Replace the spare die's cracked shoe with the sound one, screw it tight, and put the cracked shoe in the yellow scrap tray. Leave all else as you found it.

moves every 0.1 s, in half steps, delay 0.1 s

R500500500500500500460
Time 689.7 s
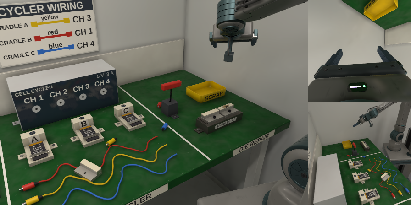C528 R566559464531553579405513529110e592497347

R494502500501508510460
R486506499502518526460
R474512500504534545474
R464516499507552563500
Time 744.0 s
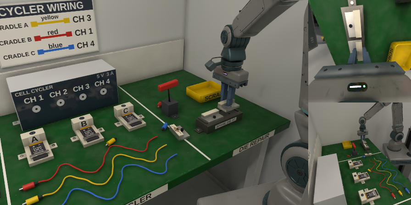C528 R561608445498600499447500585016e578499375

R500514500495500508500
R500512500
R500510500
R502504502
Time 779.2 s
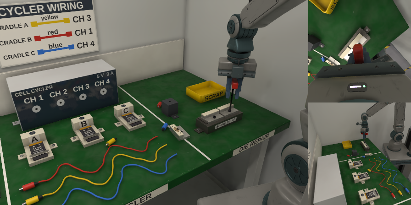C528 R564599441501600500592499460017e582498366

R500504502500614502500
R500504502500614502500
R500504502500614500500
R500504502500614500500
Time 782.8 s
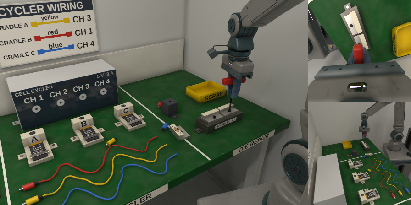C528 R565598442500600500474500596017e583498366

R500508500
R500506500
R500504500
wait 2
R500504500500548500500
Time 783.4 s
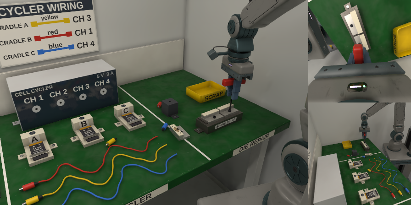C528 R565599442500600500474500596017e582498366

R500504500500594500500
R500504498500612500500
R500504498500614502500
R500504498500614502500
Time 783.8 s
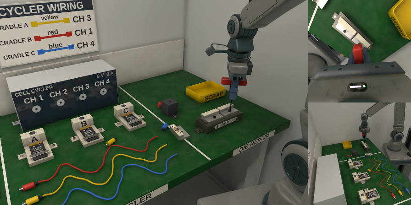C528 R565599442500600500538500592017e583498366

R500504500500614500500
R498504500498614500500
R498504500500616502500
R498504500500616502500
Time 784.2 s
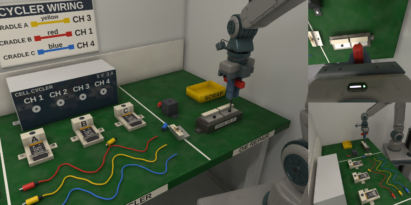C528 R565599441501600500595500533017e582498366

R498504500500614502500
R498504500500614500500
R498504500500614500500
R500504502500614502500
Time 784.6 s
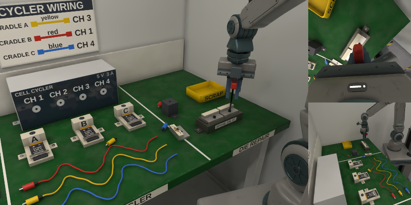C528 R564599441501600500592499460017e582498366

R500504502500616502500
R500504502500616500500
R500504502500614500500
R500504502500614502500
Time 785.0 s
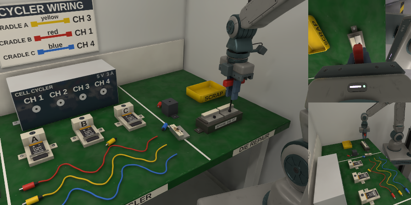C528 R564599442501600500520500402017e582498367

R500504502500614500500
R500504502500614500500
R500504502502606500500
R500500500502562500500
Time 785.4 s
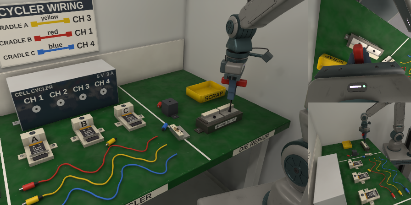C528 R564599442500600500440500420017e582498367

R500496500500514500500
R500492500500490500500
R500492500500478500500
R500496500500444500500
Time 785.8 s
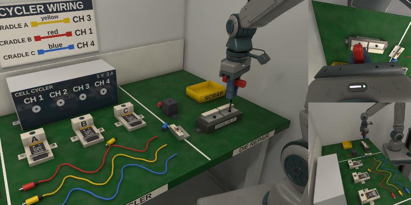C528 R564598442501600500432501427017e582498366

R500498500500408500500
R500500498500394500500
R500500498500392500500
R500500500500390500500
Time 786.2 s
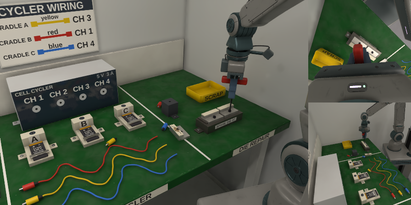C528 R564598442500600500492500400017e583498366

R500500498500390500500
R502500498500390500500
R502500500500390500500
R502500500500392498500
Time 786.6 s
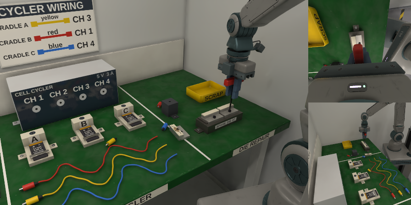C528 R564598441500600500568500427017e583498366

R500500498500392498500
R500500498500390500500
R502500500500390500500
R502500502500390500500
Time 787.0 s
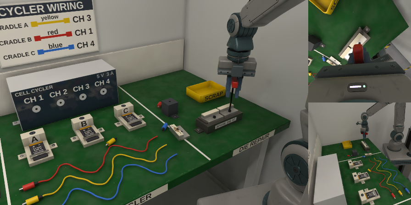C528 R564598441500600500600500500017e583498365

R502498500500390498500
R502500500500390498500
R502500500500390500500
R500500502500390500500
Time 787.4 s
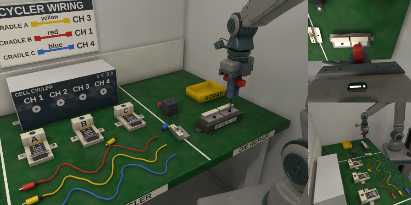C528 R565598441501600500568500574017e583498366

R500498502500390500500
R500500502500390500500
R500500502502398500500
R500500502502436500500
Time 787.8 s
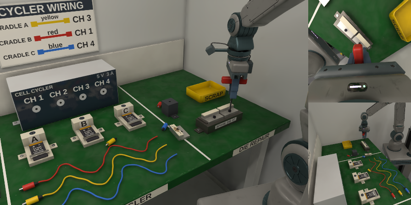C528 R565598442500600500502500600017e583498366

R500502500
R500506500
R500506500
R500508500500500500500
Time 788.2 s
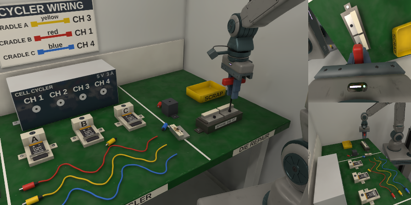C528 R565598442500600500474500596017e583498366

R500506500
R500506500
hold
hold
R500506500500548500500
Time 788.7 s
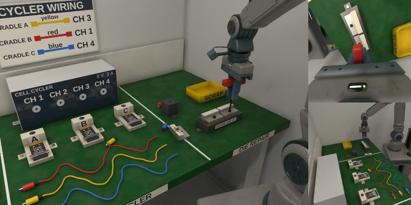C528 R565599442500600500473500596017e582498367

R500506498500596500500
R500506498500614502500
R500506498500618502500
R498506498498618500500
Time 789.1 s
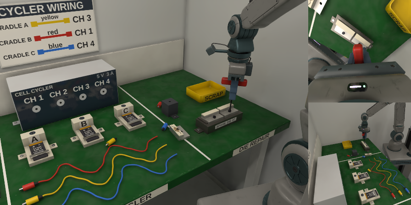C528 R565599442500600501549499587017e583498366

R498506500498616500500
R498506500500616502500
R498506500500618502500
R498506500500618502500
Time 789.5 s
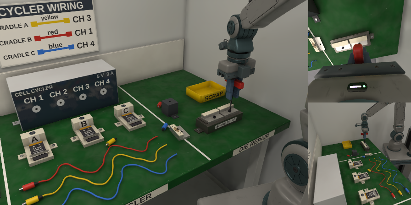C528 R564599441501600500598499519017e582498366

R498506500500618502500
R498506500500616502500
R498506502500616500500
R498506502500618500500
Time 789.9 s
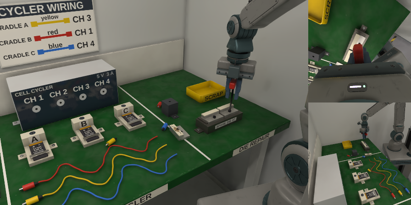C528 R564599441501600500578499438017e582498366

R498506502500620502500
R500506502502620502500
R500504502502620502500
R500504502500622502500
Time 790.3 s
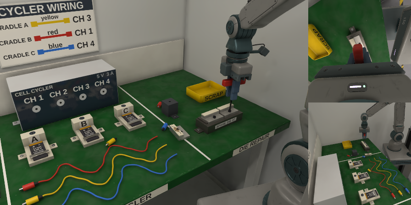C528 R564599442501600500515500401017e582498367

R500504502500622502500
R500504500500612502500
R500504500500602502500
R500504500500584500500
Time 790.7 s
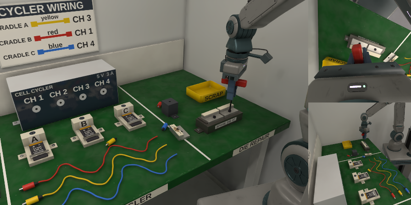C528 R564599442500600500434500425019e582498367

R502504500500566500500
R502504500500542500500
hold
hold
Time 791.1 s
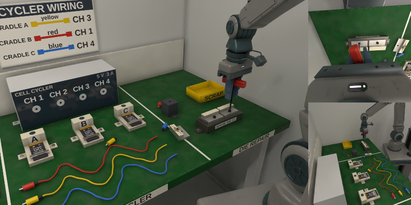C528 R564599442500600500417500444022e582498367

R500502500500488500500
R500502498500464500500
R500502498500452500500
R500502498500454500500
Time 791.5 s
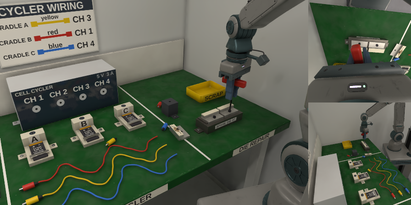C528 R564599442500600500433500426018e582498367

R500498500500472500500
R500496500
R500490500
R500484500
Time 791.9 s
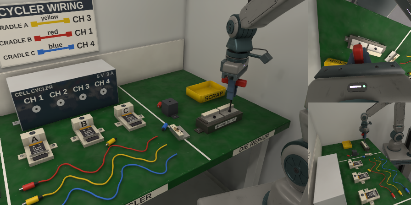C528 R564598442500600500443500418017e582498366

R500488500
hold
hold
R500486500
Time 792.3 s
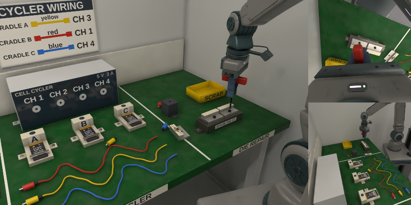C528 R564597442500600500443500418017e583498366

R498472500500498500500
R482464505500486500500
R459464511500472500500
R426468520500452500500
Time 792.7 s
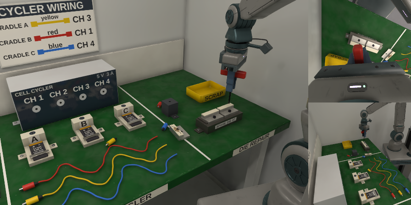C528 R560590443500600500452500412017e582498365

R401474528500436500500
R387482533500426500500
R383488532500422500500
R381494532500422500500
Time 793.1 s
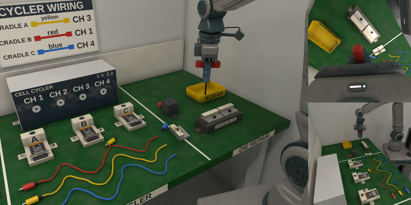C528 R536585450501600500503500400017e575500375

R383502530500426500500e443524558
R402512526500436500500
R424522520502450502500
R459528515502472502500
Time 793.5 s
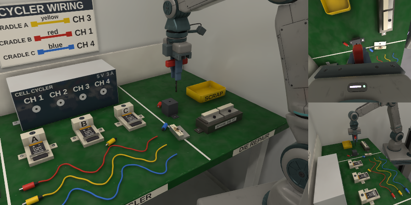C528 R515588456501600500549499413017e564505387

R486530505500488500500
R498518500
hold
R502500500
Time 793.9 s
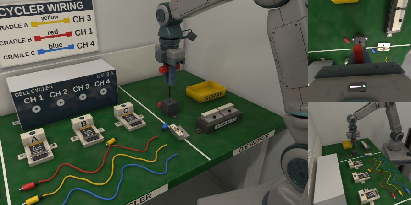C528 R513592456501600500554499416017e562506389

hold
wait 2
R502510500500502504500
R506520502500504504500
R506522502
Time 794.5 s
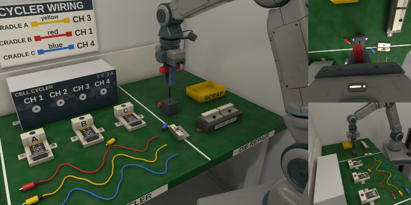C528 R513594457499600500553500415017e563506389

R500518500500500502500
R500516500
R500520500
R500532500
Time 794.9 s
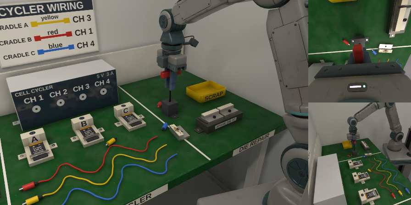C528 R514598457498600500553501415017e562507390

R498540500
R500540500
R500532500
R500520500
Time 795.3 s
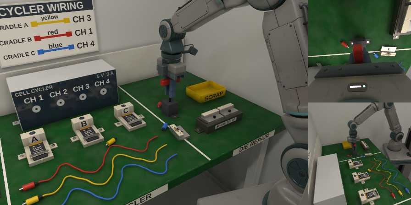C528 R513606457498600499553500415017e560508393

R500510500
R500504500
hold
hold
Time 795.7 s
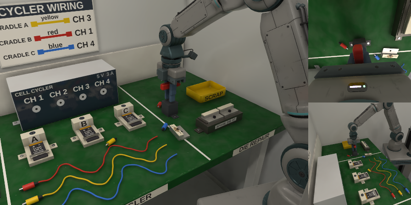C528 R513608457498600500553501415017e560509393

hold
R500500500500500500527
hold
hold
hold
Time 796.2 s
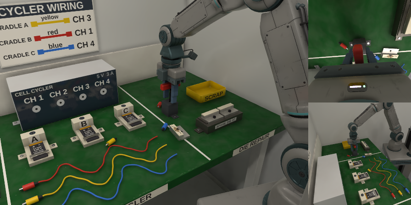C528 R513608457498600500553501415044e560509393

hold
hold
hold
R502482500
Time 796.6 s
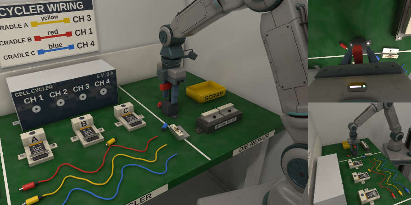C528 R513608457498600500553501415044e560509393

R502462500
R502442498
R502430500500500500490
R502430500
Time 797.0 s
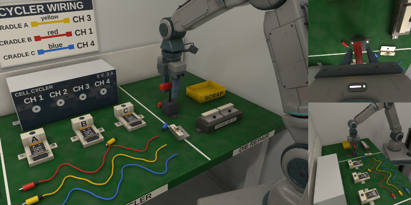C528 R513599457498600500553501415044e563507390

R502440496500498500500
R503460484504486500500
R505478466508468501500
R509498441514442501500
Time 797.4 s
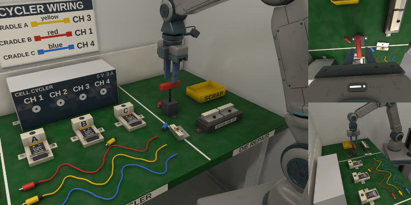C528 R514588454498600502559503419034e566503384

R513512419522420502500
R516524405526408500500
R514532401529404494500
R514540403531404491500
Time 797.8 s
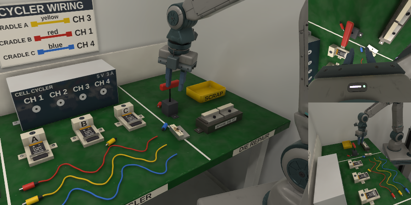C528 R517591436492598516594512469034e577498365

R514544409531408487500
R510544429525426486500
R504544452517446489500
R500540480508472495500
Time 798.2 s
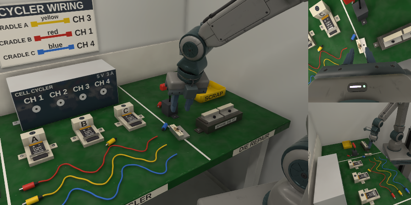C528 R519600419487595530595503532034e584497354

R498532498502490498500
R498518504
R500506502
R500500500500502500500
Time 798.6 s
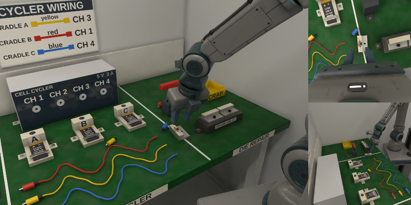C528 R519606418486594531591501541034e582497356

hold
hold
hold
R499520508
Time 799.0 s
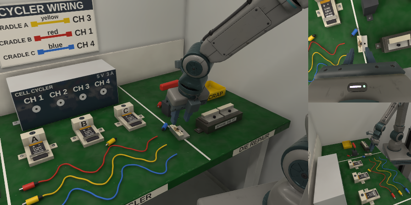C528 R519606418486594531592501540034e582497356

R497538516500500498500
R495546518
R493542515
R495534512
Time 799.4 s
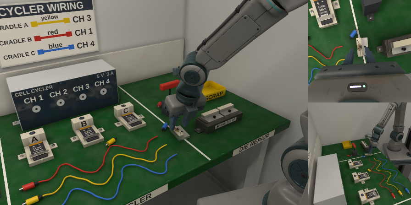C528 R517615421487594531592500540034e575498364

R497526508
R500516504
R500508504502500500466
hold
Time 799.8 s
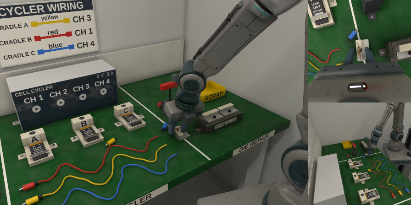C528 R517619422487594531592500540034e572499368

hold
hold
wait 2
R500484500
R500462500
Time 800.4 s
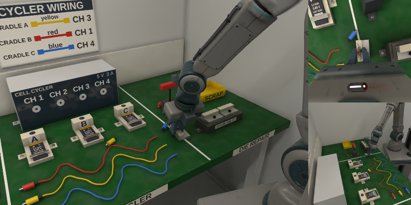C528 R517619422487594531592500540016e573499367

R504432504
R507408513498502500500
R515394531
R526394552500504500500
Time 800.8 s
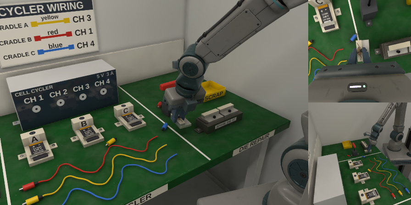C528 R518602425487594531592500539016e581497357

R536406573500506500500
R541420588500506500500
R546442600500508500500
R551460607502508500500
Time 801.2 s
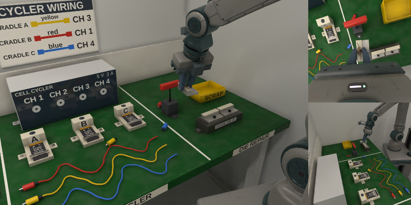C528 R526583441488594531593500535016e582497358

R555476613502508500500
R555490615502510500500
R555510615502510500500
R553524611502508500500
